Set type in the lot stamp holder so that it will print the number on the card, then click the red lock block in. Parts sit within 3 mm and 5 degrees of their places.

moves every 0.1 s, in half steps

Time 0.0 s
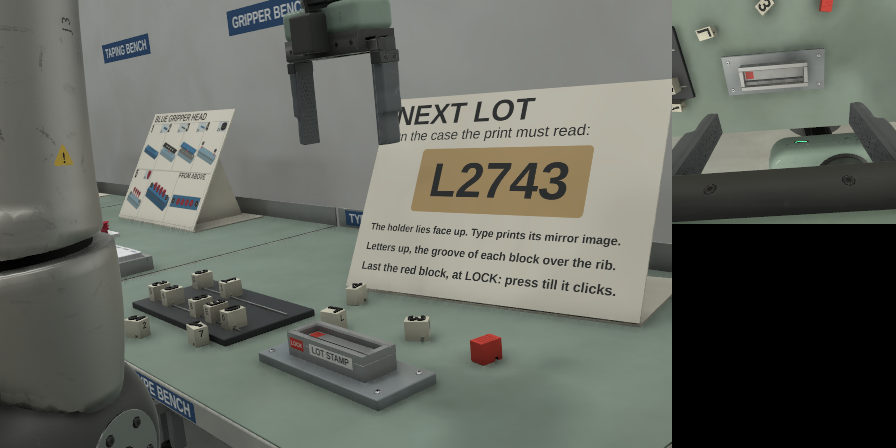C512 R499518429500600500565500424110e457453349

R500500500500500500460
R497508507500498500460
R496520517500496500460
R491542535500492500476
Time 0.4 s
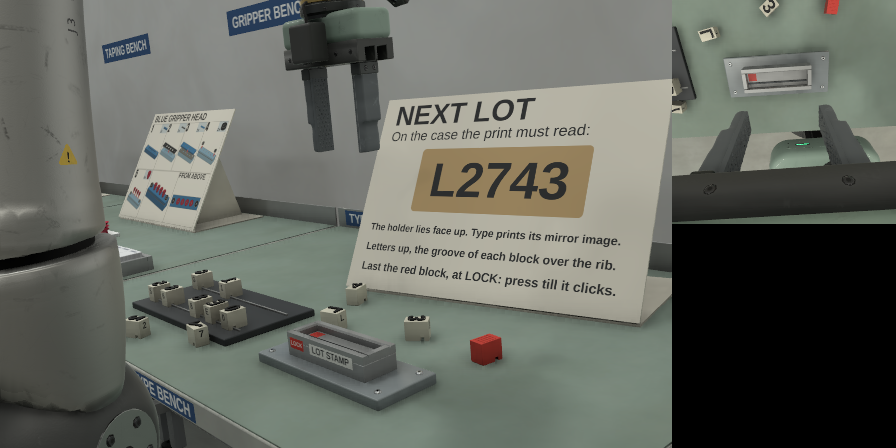C512 R498521431500600500566500425047e457453350

R485564552500488500500
R482578567500484500500
R481586572500484500500
R481592572500484500500
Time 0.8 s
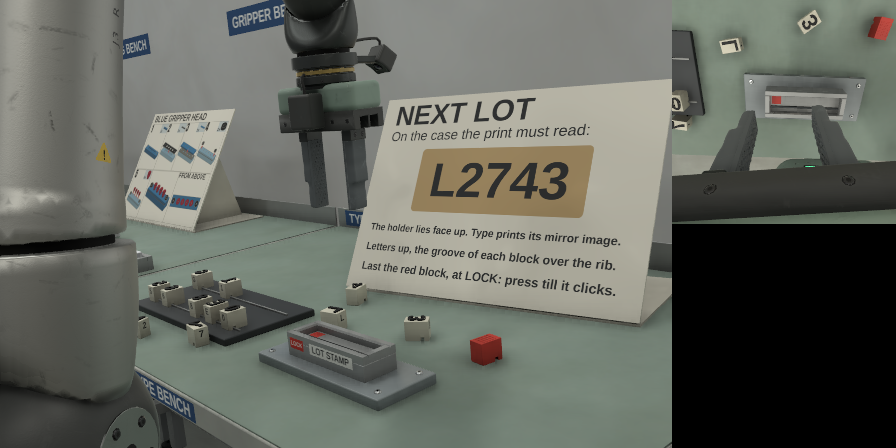C512 R494538446500600499574500433047e462456363

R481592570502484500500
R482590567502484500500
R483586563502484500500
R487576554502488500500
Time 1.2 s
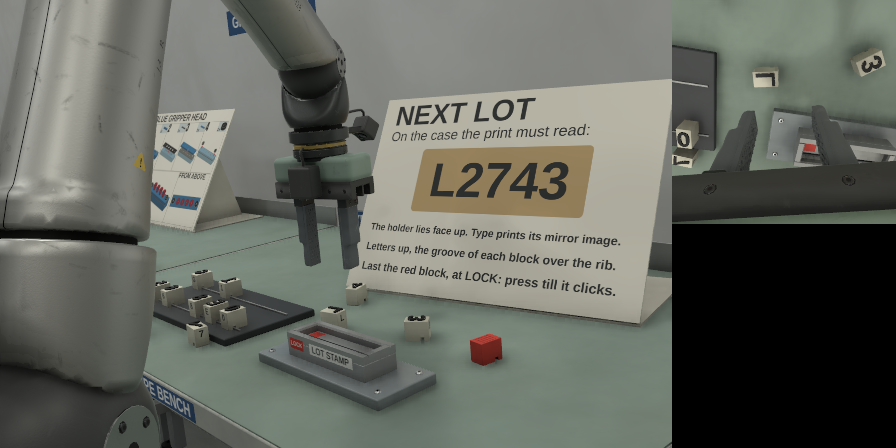C512 R491556458500600499581500442047e466461379

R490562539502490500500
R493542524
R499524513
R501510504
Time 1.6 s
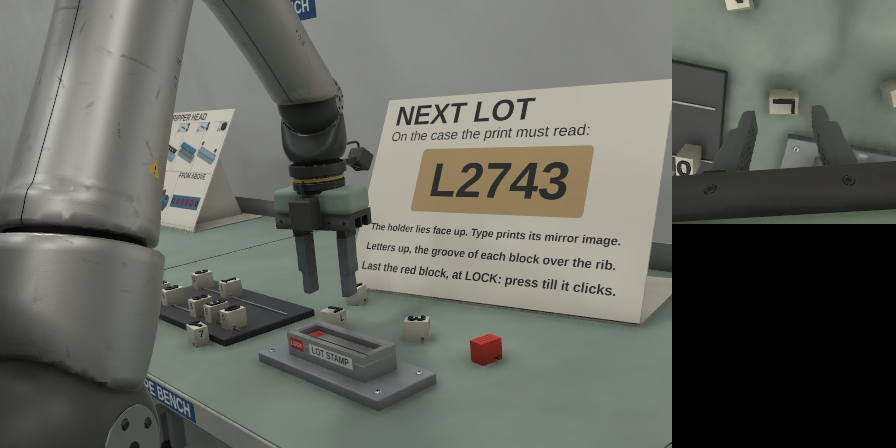C512 R489566465500600500584500445047e468465387

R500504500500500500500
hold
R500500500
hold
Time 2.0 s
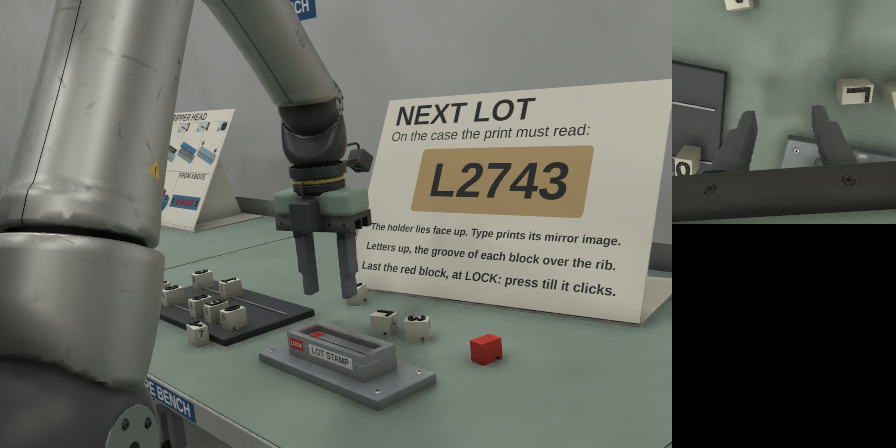C512 R489567465500600500584500445047e468465387

hold
R507500496
R516500490
R533500482500502500500
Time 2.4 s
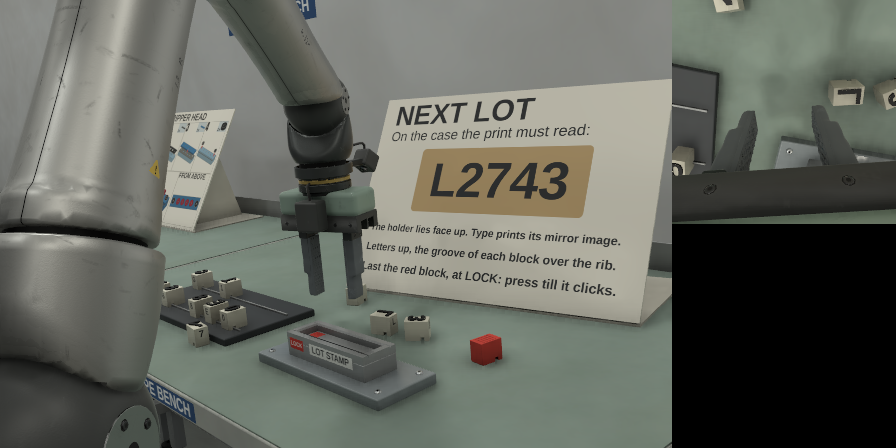C512 R491567464500600500584500445047e469465387

R548504475500504500500
R551512472500504500500
R542520476
R526526486500502500500
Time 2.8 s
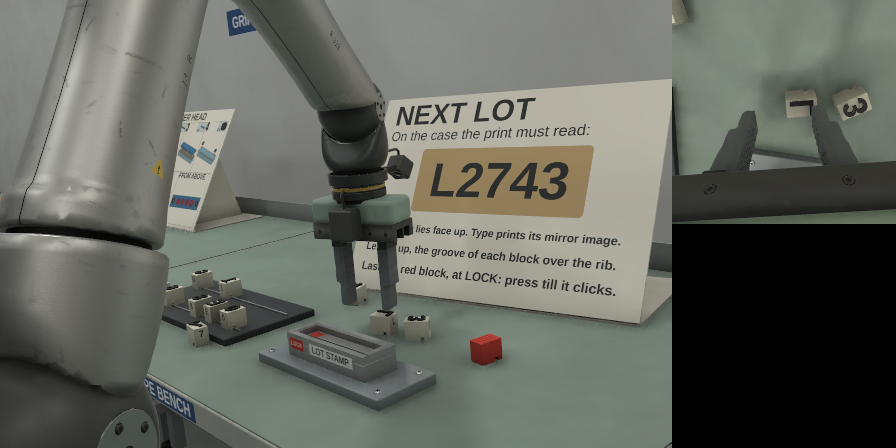C512 R501569458500600500582500443047e472465385

R511528494
R503522497
R502518500500500500460
R500518500500500500460
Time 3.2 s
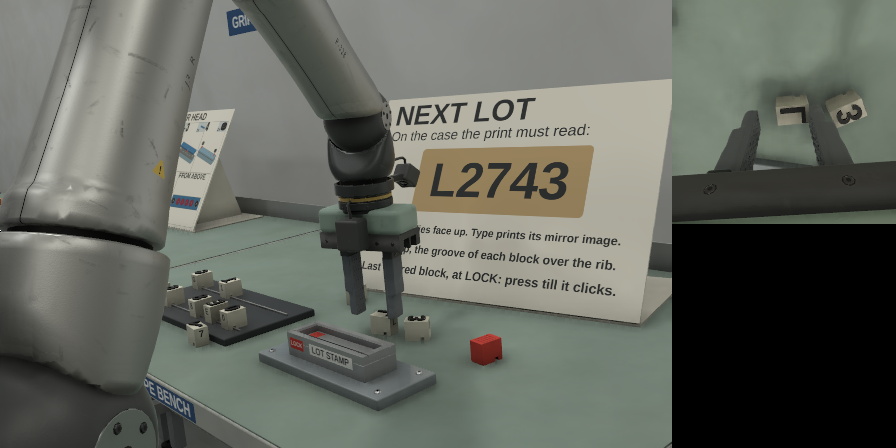C512 R504572457501600500582499442027e473466386

R498518500500500502460
R491520506501500504480
hold
hold
